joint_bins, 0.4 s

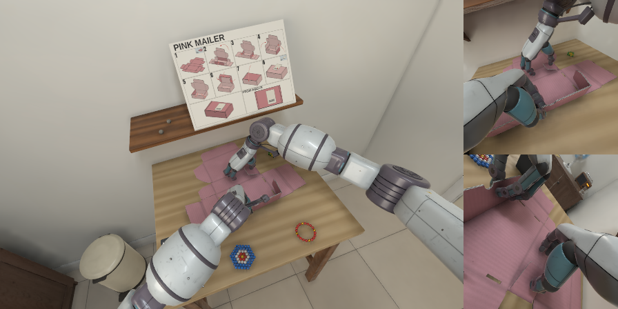R joints 91 24 -59 69 81 -71 -68, 879 -51 812, 25 -8 -96, -10 99 -11, 72, tips 21 10 153, 30 103 155, 6 103 154. L joints 76 36 -60 117 33 -78 75, 685 -2 834, -4 -31 -95, -100 -4 6, 0, tips 21 -45 152, 29 -63 152, 6 -64 153. Torso joints 411. Base. Camera 293 122 1551, 68 -16 -71, -33 -94 -11

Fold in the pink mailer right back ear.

126 128 130 127 131 130 126 153 128 128 128 128 128 128 128 128 128 128 128 128 128 128 128 128 0 128 128 128 128 128 128 128 128 128 128 128 128 128
